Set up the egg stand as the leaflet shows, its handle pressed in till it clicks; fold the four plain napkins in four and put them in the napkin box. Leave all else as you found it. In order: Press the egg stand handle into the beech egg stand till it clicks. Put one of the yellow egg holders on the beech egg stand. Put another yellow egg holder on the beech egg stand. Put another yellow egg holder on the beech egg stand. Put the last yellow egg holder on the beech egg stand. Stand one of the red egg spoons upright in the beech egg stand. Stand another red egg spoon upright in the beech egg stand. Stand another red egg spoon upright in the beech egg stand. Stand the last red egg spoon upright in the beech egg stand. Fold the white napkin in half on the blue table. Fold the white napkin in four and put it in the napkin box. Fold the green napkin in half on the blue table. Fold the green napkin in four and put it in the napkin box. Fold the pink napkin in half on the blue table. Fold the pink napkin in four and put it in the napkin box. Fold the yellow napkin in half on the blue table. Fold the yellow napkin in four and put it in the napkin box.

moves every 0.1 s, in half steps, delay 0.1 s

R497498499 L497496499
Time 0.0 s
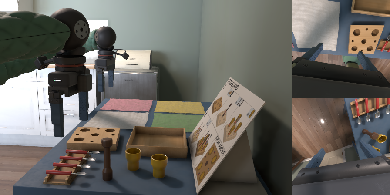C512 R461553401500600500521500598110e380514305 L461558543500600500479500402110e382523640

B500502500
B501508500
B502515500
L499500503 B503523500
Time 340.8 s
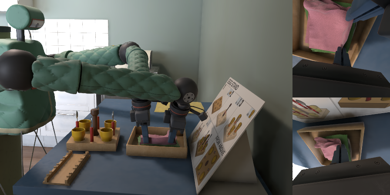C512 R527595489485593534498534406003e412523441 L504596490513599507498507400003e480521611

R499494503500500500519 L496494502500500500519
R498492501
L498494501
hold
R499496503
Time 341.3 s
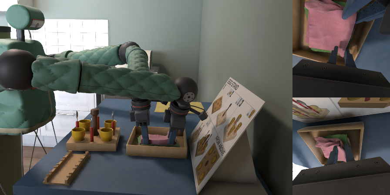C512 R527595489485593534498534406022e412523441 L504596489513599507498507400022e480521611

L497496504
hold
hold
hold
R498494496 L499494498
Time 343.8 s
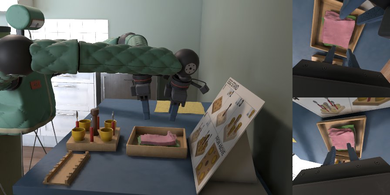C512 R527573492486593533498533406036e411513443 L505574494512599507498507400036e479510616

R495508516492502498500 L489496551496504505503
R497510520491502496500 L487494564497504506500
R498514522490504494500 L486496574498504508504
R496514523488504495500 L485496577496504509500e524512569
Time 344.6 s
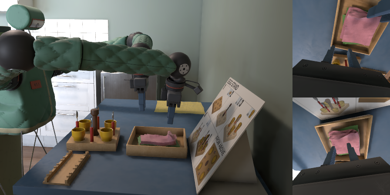C512 R526580500493598518494518402036e412510444 L499573525503600500490500401043e488509649

R495514521490504494500 L490498578499506507500
R496512523490504494500 L494498576499508503500
R495514521488504495500 L497498577498510501500
R496514523489502497500 L498498579501510502500e504514566
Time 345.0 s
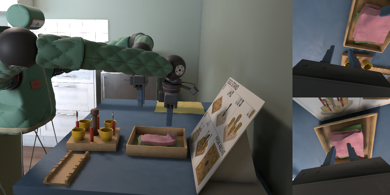C512 R525584505497599510492510401036e413509446 L498573541501600499484499401043e490510666

R497516520489502497500 L499498581501512502504e501510564
R499518514489502497500 L499498578500512500500e499510564
R500520512490502499500 L498498576500510500505
R500520509491500500500 L497498570500508500500
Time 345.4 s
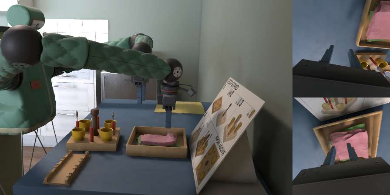C512 R525588507499600504491504400036e415508448 L498573555501600499476499403048e489511682

R499518507494500501500 L499498560501508502500
R500512504496500500500 L499498544501506502500
R500506504496500500500 L498498526500504500500
L498498513
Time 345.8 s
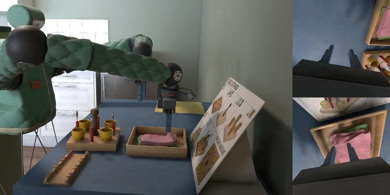C512 R526591508498600500491500400036e417508450 L498574565500600499472499404048e488512691

hold
hold
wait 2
R499498503
R501500502
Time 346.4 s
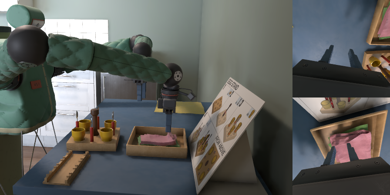C512 R526591508498600499491499400036e417508450 L498574565500600499472499404048e488512691

R503504501
R503506501
R503506501
R505506502
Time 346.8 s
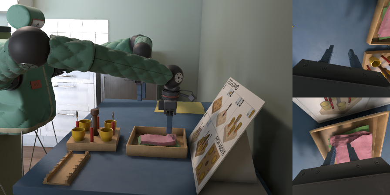C512 R527593508498600500491499400036e418509450 L498574565500600499472499404048e488512691

R505506502502500499500
R504506503e517510511
R503506501
R503506501
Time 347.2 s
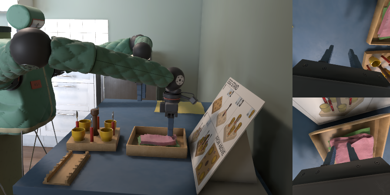C512 R528595508499600500491500400036e419509451 L498574565500600499472499404048e488512691

R503508501
R503508501
R503508501
R501508502
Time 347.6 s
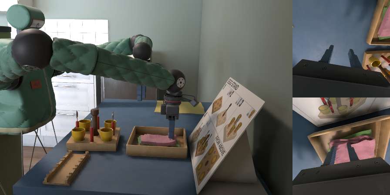C512 R529598508499600500491500400036e420511451 L498574565500600499472499404048e488512691

R502506504
R502506504
R501506502
R501506502
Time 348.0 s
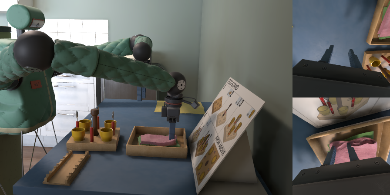C512 R530600508499600500491500400036e421512452 L498574565500600499472499404048e488512691

hold
hold
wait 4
R503496501
R505496502
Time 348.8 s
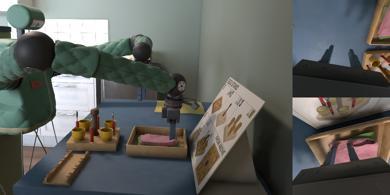C512 R530600508499600500491500400036e421512452 L498574565500600499472499404048e488512691

R507494501
R510494501
R510494501
R509496500
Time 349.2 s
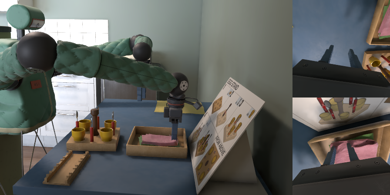C512 R533600508499600500491500400036e423512453 L498574565500600499472499404048e488512691

R509496500500498500500
R510496501
R508496502
R505496502
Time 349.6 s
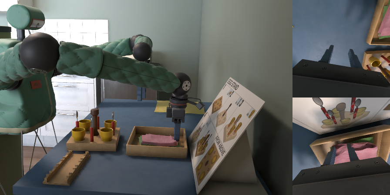C512 R535600507498600501492500400036e424513454 L498574565500600499472499404048e488512691

R503496501
R501496502
hold
R499496503
hold
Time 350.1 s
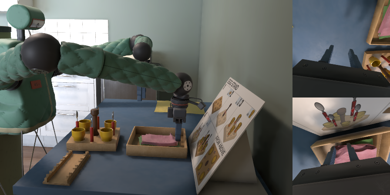C512 R536600507499600500492500400036e424513454 L498574565500600499472499404048e488512691

hold
R499492503
R499486503498500501503
R497474504
R497460506
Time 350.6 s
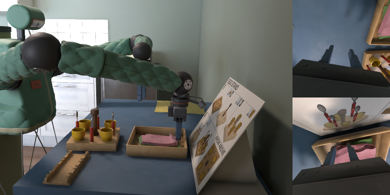C512 R536596508498600500492500400039e424512455 L498574565500600499472499404048e488512691

R496452514500498500500
R496452525500494500500e516486521
R497452536500490500500
R495454546500486500504
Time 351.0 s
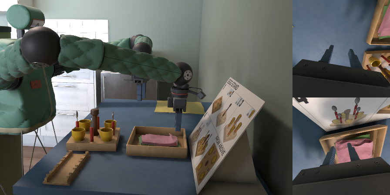C512 R535588512498600500496500400039e424507457 L498574565500600499472499404048e488512691

R494460547499484498500
R493460549499484498500
R494462547502486499500
R494466542502486499500
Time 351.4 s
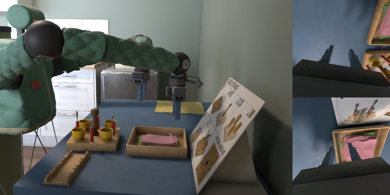C512 R534579523499600500509500400043e426503460 L498574565500600499472499404048e488512691

R494474531500490500500
R496480523500494500503
R498488513500496500500
hold
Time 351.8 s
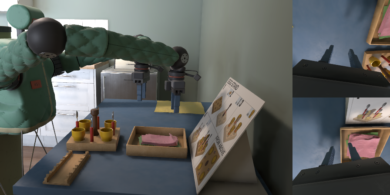C512 R534576527499600500513500401046e426502461 L498574565500600499472499404048e488512691

L498496501
hold
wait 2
R500498509499498498500 L502498512500504500500
R503498519499494498500 L508500523500508500500
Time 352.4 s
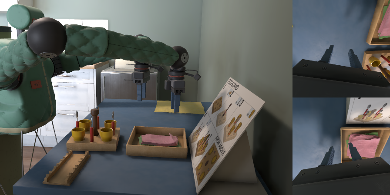C512 R534576527500600500514500401046e427502462 L499574566500600499471500404048e488512692

R506498536500486500500 L518500545500514500500e497512531
R508500552500480500500 L527500563500520500500e493516549
R511502565500474500500 L534502579500526500500e490520560
R512504571500472500500 L537506589500530500500
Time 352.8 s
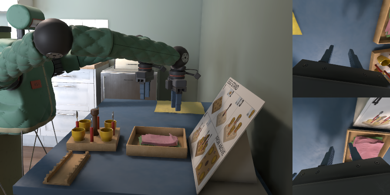C512 R536577537500600500528500404046e432502467 L504575578500600499458500409048e486514703

R514502572500470500500e548512554 L538504591500530500500
R515502574499470498503 L538504591502530499500
R514500575499470498500 L541502592502530499500
R513502573500470500500 L540504590500530500500e479526562
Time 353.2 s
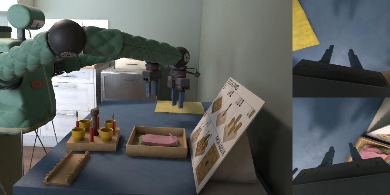C512 R539578553500600499548499412049e439503477 L513576597500600500438500421048e481519720

R513502570500470500500 L539504588500530500500e477522558
R513504570502470499500 L540502590502532499500e476522556
R512502571502472499500 L539502588502530499500e478524551
R513504573500472500500 L539504588502530499503e477524549
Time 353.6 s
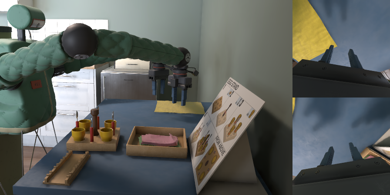C512 R543579568500600500566500425049e446505487 L522577617500600500422500437048e474522734

R511506574500470500500 L538506586500530500500e479524541
R510510577502470499500 L540508585500532500500e477524542
R509512579502470499500 L543510586502532499500e481526536
R508514582500470500500 L543512583502530499500e482526533
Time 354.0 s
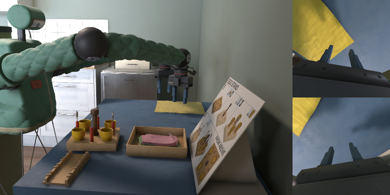C512 R546582585500600500581500442049e453508499 L532580636500600500410500457051e468527745

R508514582499472498500 L544514581500530500500e483522527
R509514584501472497500 L545516582500530500500e484520525
R508514582502470499500 L545518582502530499500e486520521
R508516582500470500500 L547518581502532499500e489520517
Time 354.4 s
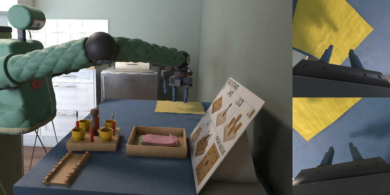C512 R548585603500600500592500461049e459512513 L542584654500600500402500479051e463530753

R507516583500470500500 L547518581502532499500
R508514582500472500500 L543516579500530500500
R507512576500474500500 L540514574500528500500
R505510563502478499500 L534512561501524497500
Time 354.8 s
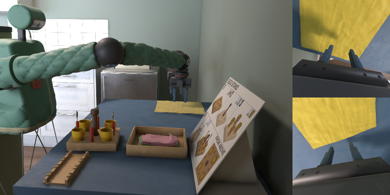C512 R551590623499600499599500483049e464517529 L553589673499600500400499504051e459534758

R503506544501484497500 L523506542501516497500e504510498
R501502522499490498500 L512502526502510499500e504502495
R499498510 L504498511
hold
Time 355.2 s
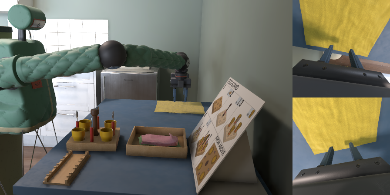C512 R551591628500600499599500490049e465519535 L556590678500600500401500510051e458534759

R497498499502500499500 L499496498
hold
hold
hold
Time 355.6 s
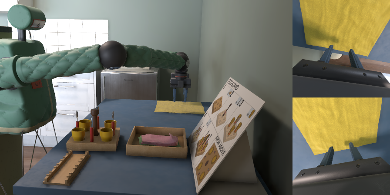C512 R551591628500600500599500490049e465519535 L556590678500600501401500510051e458534759

hold
R498496496 L498496496
R497496495 L497496495
R497496495 L497496495
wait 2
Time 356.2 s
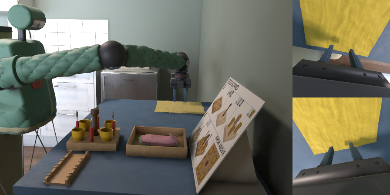C512 R551591628500600500599500490049e465519534 L556590677500600501401500510051e458534759

R497502499 L497502499
R497510499 L497510499
R497526499 L499524498
R498536501 L499536498498500501500
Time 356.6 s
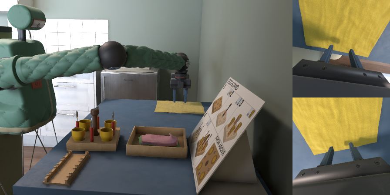C512 R551593628500600500599499490049e465521534 L556592678500600501401500510051e458535759

R498540501 L499542498
R497538499 L498542501
R497528499501500502500 L497528499499500498500
R497516499e505522522 L497516499
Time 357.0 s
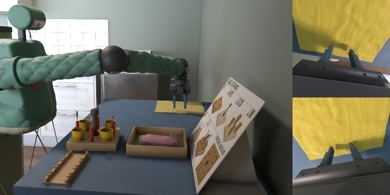C512 R551602628500600500599500490049e466526535 L556602678500600500401500510051e458539759

R497504499e505516522 L497504499
hold
hold
hold
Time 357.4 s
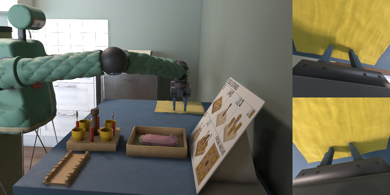C512 R551604628500600500599500490049e466526535 L556604678500600499401500510051e458539759

R499498498 L499498498
R497502499 L499500498
R497504499 L497502499
R496502497 L497504499
R498502496 L497504499
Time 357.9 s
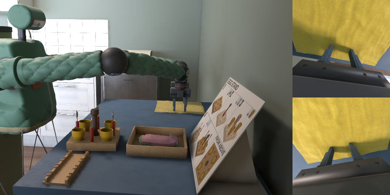C512 R551605628500600500599500490049e467526535 L556605678500600499401500510051e458540759

R499504498 L497502499500500500497
R497506499 L499504498
L499504498
hold
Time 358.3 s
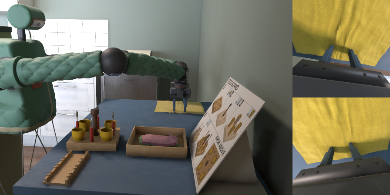C512 R551605628500600500599500490049e467527535 L556605678500600499401500510048e459540759

hold
R499506498500500500492 L497504499500498500493
R499504498
R497504499500500500490 L497504499500500500500
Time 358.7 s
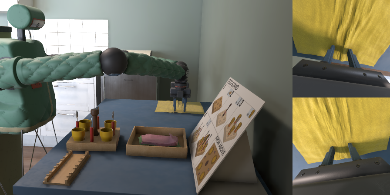C512 R551605628500600500599500490041e467527536 L556605678500600499400500509041e459540759

hold
L497502499500500500493
hold
R496502497
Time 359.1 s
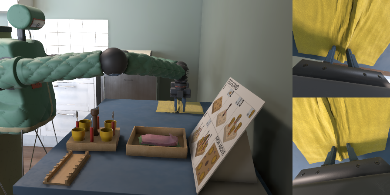C512 R551605628500600500599500490033e467527536 L556605678500600499400500510034e459540759

hold
R497502499500500500494 L497502499500500500492
R497504499
hold
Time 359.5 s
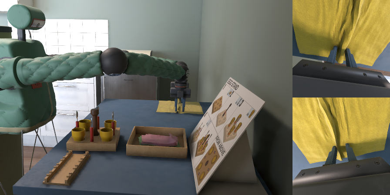C512 R551605628500600500599500490028e467527536 L556605678500600499400500510027e459540759

L497504499
R496502497500500500492 L497504499500500500493
hold
R499504498
L497502499
R496504497500500500493 L497502499500500500493
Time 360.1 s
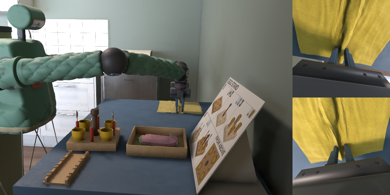C512 R551605628500600500599500490020e467527536 L556605678500600499400500510020e459540759

hold
L497504499
hold
R499502498500500500493 L498504501500500500493
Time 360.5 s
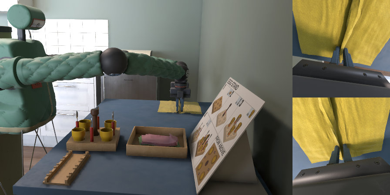C512 R551605628500600500599500490014e467527535 L556605677500600499400500510013e459540759

R499504498500500500493 L498502501500500500493
L498504501500500500495
R496504497
hold
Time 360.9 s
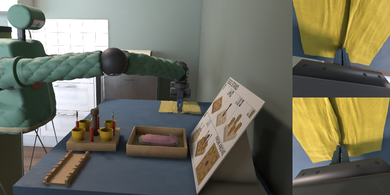C512 R551605628500600500599500490004e467527535 L556605677500600499400500510002e459540759

R498502496500500500495
hold
R496504497 L497502499
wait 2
R496498497 L498496501
R496488497 L498486501
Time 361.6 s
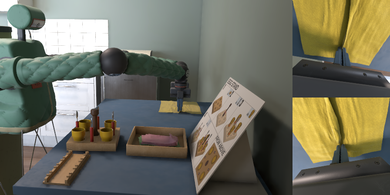C512 R551605628500600500599500490002e467527535 L556605677500600499400500510002e459540759

R499470498 L497470499503500501500
R498452496 L497450499
R496438497498498501500 L497436499
R496432497 L497432499
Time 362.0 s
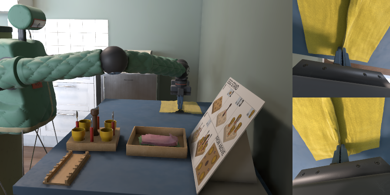C512 R551596628500600500600500490002e466522535 L556596677500600500400500510002e458538759

R498434496 L498434496e512480484
R498432492 L500432491e514476481
R498436488 L499434489
R499434485 L499434485
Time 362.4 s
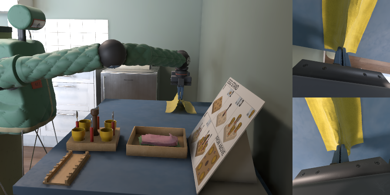C512 R551584627499600500600501491002e464516534 L556584677500600500400500510002e459532758

R497442479 L497440479
R498446471 L499446469
R498456460 L498460460
R497468449 L498470451e531486460
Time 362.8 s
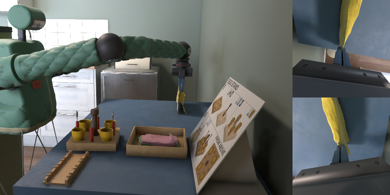C512 R551572623499600500600500490002e462510530 L556573672500600500400500510002e462529754

R499478439 L497476440
R498484435e495500471 L498482437
R499488436 L499488436
R498488435499500498500 L499490436
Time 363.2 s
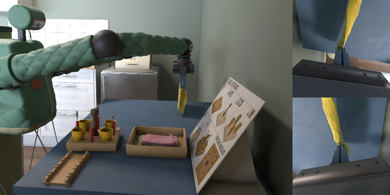C512 R552568608499600500600501490002e460507520 L557568657500600500400500510002e467526746

R497492433 L497492433
R497494433 L497494433
R497496433 L498496435502500499500e531496449
R498496435 L498498435
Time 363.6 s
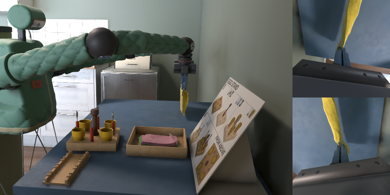C512 R552568594500600500600500490002e457507509 L557568643500600500400500510002e473524737

R498496435 L498496435
R497498433 L497498433
R497498433 L497498433
R498498435 L497498436e528500443
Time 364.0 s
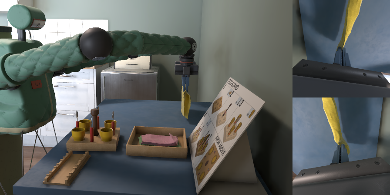C512 R552568582500600500600500490002e453508499 L557568631500600501400500510002e478524728

R498498435 L497500436e527500442
R496500434 L497500436e528502439
R494502435 L495502437
R492502436 L492502436
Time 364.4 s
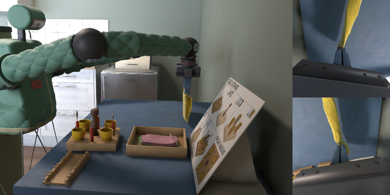C512 R552568568500600500600500490002e449508490 L557569617500600501400500510002e482522718

R492504440e493512479 L492504443
R494502451 L494504451
R494500464 L494502464
R495500478 L496500480
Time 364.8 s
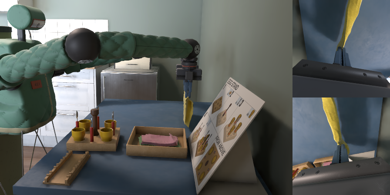C512 R551569556500600500600500490002e446508484 L556570605500600501400500510002e485523710

L497498490
hold
hold
hold
